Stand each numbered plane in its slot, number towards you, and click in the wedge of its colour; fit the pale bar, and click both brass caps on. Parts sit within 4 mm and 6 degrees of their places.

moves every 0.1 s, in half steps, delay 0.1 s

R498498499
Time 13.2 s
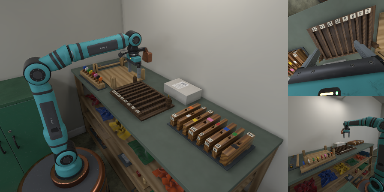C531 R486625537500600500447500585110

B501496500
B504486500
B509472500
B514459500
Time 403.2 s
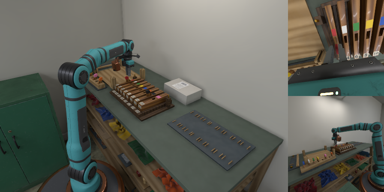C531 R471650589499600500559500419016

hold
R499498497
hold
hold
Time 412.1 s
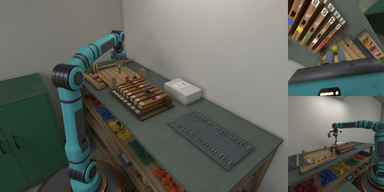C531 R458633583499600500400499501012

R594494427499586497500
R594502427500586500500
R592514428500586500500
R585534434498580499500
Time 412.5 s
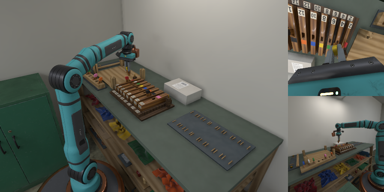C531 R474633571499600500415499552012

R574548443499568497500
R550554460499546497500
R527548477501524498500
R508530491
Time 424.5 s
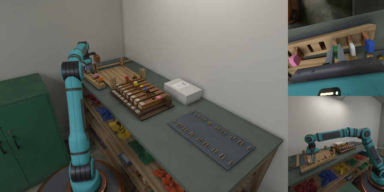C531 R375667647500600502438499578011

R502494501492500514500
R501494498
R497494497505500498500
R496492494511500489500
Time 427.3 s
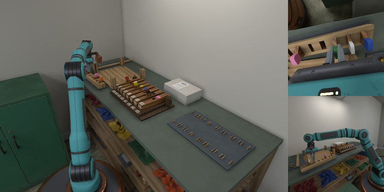C531 R376666648492600495438499578011

R492490492519500480500
R493488491518500477500
R496490494513500484500
hold
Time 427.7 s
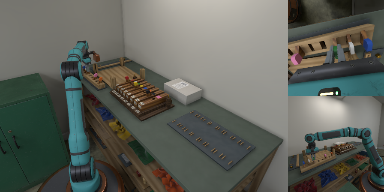C531 R375665647504600506438498579011

R501494498497500507500
R504494502488500517500
R506496502483500525500
R507498505482500527500
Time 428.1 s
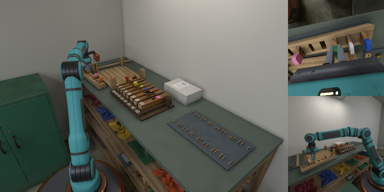C531 R375665647501600503438499578011

R504498502487500521500
R502496501496500509500
R497496497507502494500
R494492493516502483500
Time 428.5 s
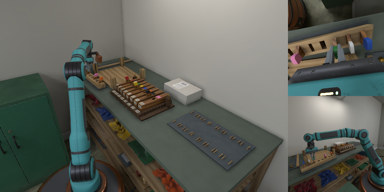C531 R376665648491600495438499578011

R491488490521500476500
R491486490521498476500
R494490493516498483500
R497494497508498492500
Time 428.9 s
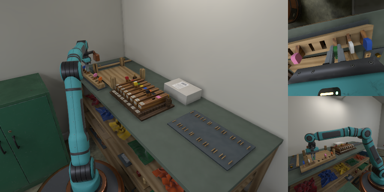C531 R375665647505600506438498579011

R502496501497498507500
R506494502488498517500
R506494502488500517500
hold
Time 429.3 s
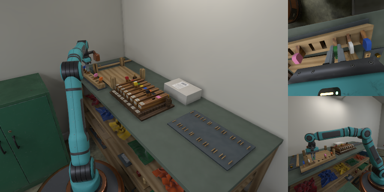C531 R375665647501600503438498578011

hold
hold
hold
R499494497
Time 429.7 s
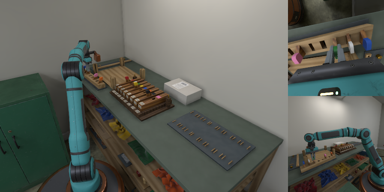C531 R375665647499600501438499578011

hold
R503496499493500510500
R504496502488500519500
R506496502488500519500
hold
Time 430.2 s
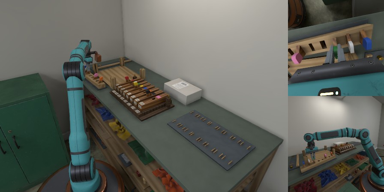C531 R376665648493600496438499578011

R498494495507502494500
R492494492516502483500
R491490490522500474500
R491488492522498474500
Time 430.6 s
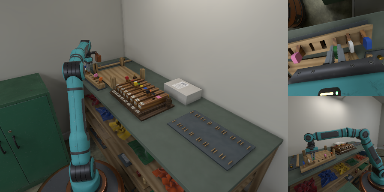C531 R376665647497600500439499579011

R494490493516498483500
hold
R503494499497498507500
R506496502488500519500
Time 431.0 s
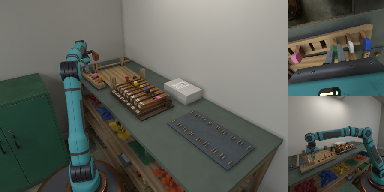C531 R375664647507600507438499579011

R509496504483500525500
R507498505480500526500
R506496502487500521500
R502496501496500509500
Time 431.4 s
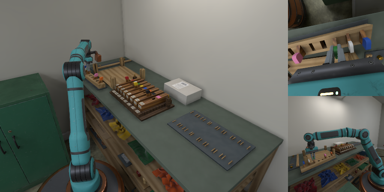C531 R376664648493600496438499578011

R497494497507502494500
R492492492516502483500
R489490491521500476500
R489488489522498474500
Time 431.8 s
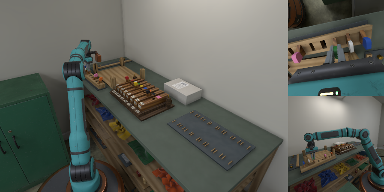C531 R376664648497600500439498579011

R492490492517498481500
R497492497508500492500
R503494499497498507500
R507496503488498519500
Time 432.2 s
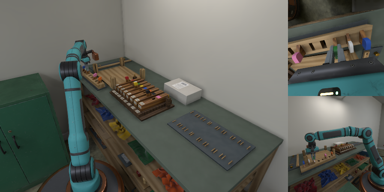C531 R375664647507600507438499579011

R509496504480500526500
R507498505480500526500
R506498502487502521500
R502496501496502509500
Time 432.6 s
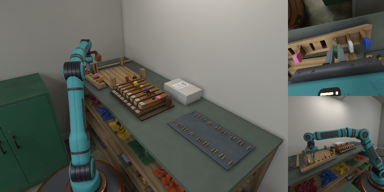C531 R376664648493600496438499578011

R497494497507502494500
R492492492516500483500
R489490489521500476500
R489488489522498474500
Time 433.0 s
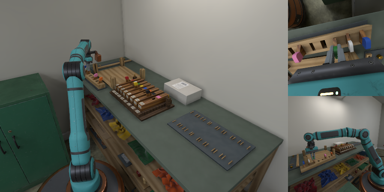C531 R376664647497600500438498579011

R494490493516500483500
R497492497508498492500
R502494501497498507500
R506496502488498519500
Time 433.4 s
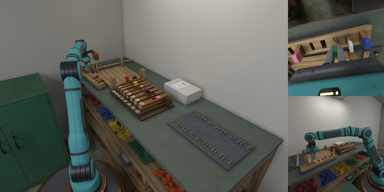C531 R375663647506600507438499579011

R509496504483500525500
R509496504480500526500
hold
hold
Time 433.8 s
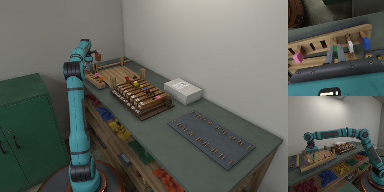C531 R376663648493600496438499578011

R495496496507502494500
R492494492515502485500
R491492492521502476500
R489488489521500476500
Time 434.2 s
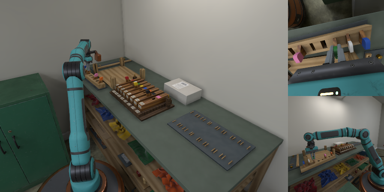C531 R376663648498600500438498579011

R492488492514498482500
R497492497508498492500
R503494499495500507500
R506494502486500518500
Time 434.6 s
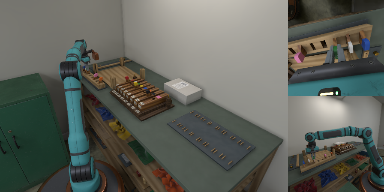C531 R375663647507599508438498579011

R509496504480500526500
R508498506479500528500
R506496502487500521500
R503498499496500509500
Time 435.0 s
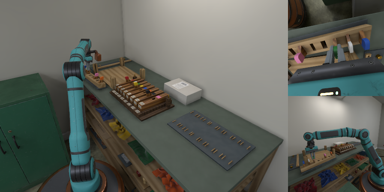C531 R376662648493600496438499578011

R495496496507502494500
R492494492516502483500
R491492492521500476500
R489488489521498476500
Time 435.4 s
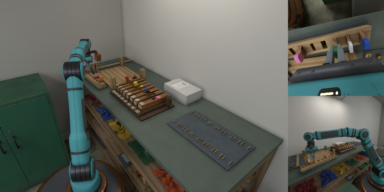C531 R376663648498600500439499579011

R493488491514498482500
R496492494506500492500
R503494499495500507500
R506496502487500516500
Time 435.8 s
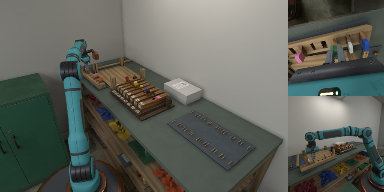C531 R375662647507599508438498578011

R506494502488500517500
hold
R499494497
hold
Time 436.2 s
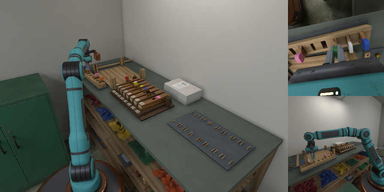C531 R376662647499600501438499578011

hold
hold
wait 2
R503494499493500512500
R506496502485500520500
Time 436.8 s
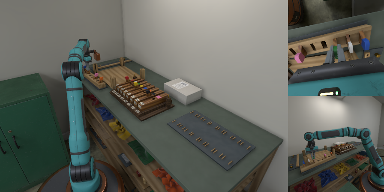C531 R375662647499600502438498578011

hold
hold
R495494496509502495500
R492490492516500483500
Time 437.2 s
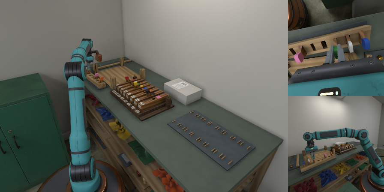C531 R376663648491599494438499579011

R489490489521500476500
R489490489522498474500
R493490491514498482500
R498492495
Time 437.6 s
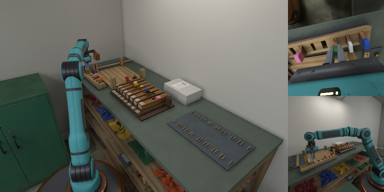C531 R375662647503600505438498579011

R503494499495500507500
R507494503486500518500
R508496506480500526500
R508496506480500526500
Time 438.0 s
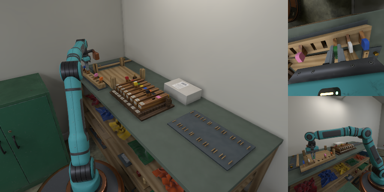C531 R375662647502600504438498578011

R506496502486500518500
R501494498496502509500
R496494494506502496500
R492492492515502485500
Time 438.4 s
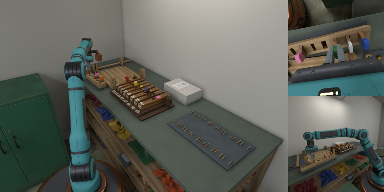C531 R376662648492599495438499578011

R489492489521500476500
R489490489522500474500
R492490492514498482500
hold
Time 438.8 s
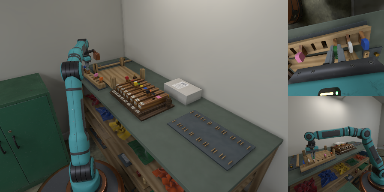C531 R375662647503600505438498579011

R502494501495500507500
R506494502486500518500
R509494504480500526500
R509496504480500526500
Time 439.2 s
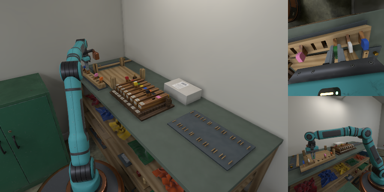C531 R375661647503600505438498579011

R507496503486500518500
hold
R498492495507500494500
R492492492516500483500
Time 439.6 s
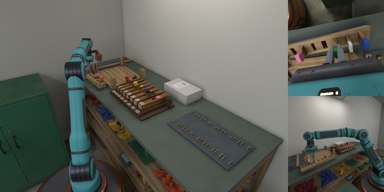C531 R376662648491599494438499578011

R488490488521500476500
R488490488521500476500
R492490492514500482500
R498492495506500492500
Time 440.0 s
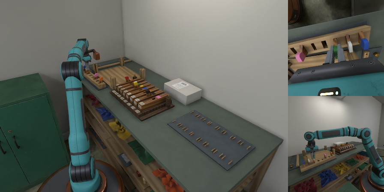C531 R375661647503600505438498578011

R502494501495500507500
R507494503486500518500
R509494504480500526500
R509496504480500526500
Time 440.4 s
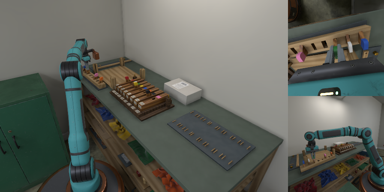C531 R375661647502600504438498579011

R506496502486500518500
hold
R495494496507502494500
R492492492516502483500
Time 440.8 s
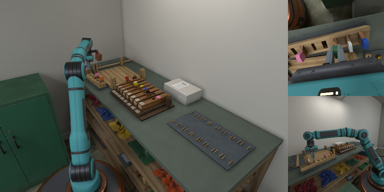C531 R376661648491599494438499578011

R489490489521500476500
R489490489521498476500
R493488491514498482500
R496490494506500492500
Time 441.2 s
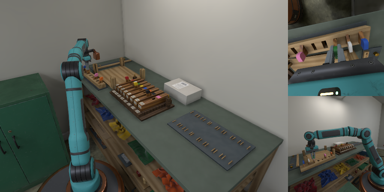C531 R375661647503600505438498579011

R500490500495500507500
R507492503486500518500
R510494507480500526500
R510496507480500526500
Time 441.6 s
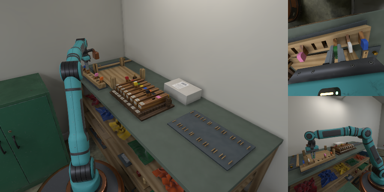C531 R375660647502600504438498578011

R507496503486500518500
R501494498
R496494494507502494500
R491490490516502483500
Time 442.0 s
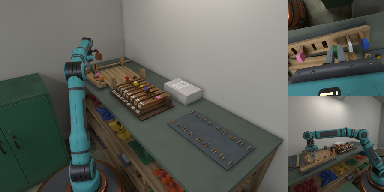C531 R376660648491599495438499578011

R489490489521500476500
R488490488522500474500
R492492492514500482500
R496492494506500492500
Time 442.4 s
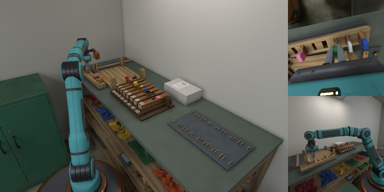C531 R375660647503600505438498579011

R503492499493500506500
R506494502487500516500
R507494503487500516500
hold
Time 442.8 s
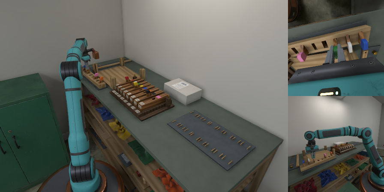C531 R375660647503600505438498579011

hold
hold
hold
R499494497
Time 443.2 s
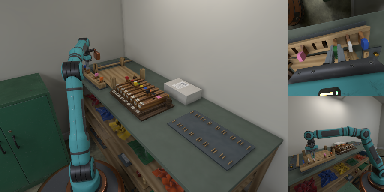C531 R375660647499600501438498579011

R499494497499500502500
R503494499493498510500
R506494502486500518500
R507496503487500516500
hold
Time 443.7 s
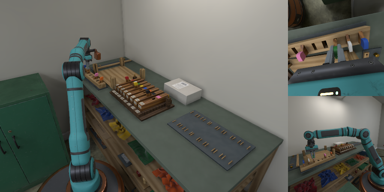C531 R376660647494600498438498578011

R496494494505500493500
R491490490515500480500
R488490488522498474500
R488490488522498474500
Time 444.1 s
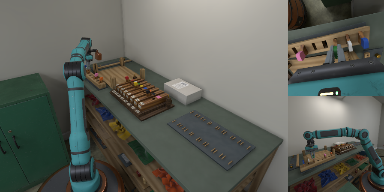C531 R376660648495600498438498579011

R492492492514498482500
R498492495506500492500
R502494501495500507500
R507492503486500518500
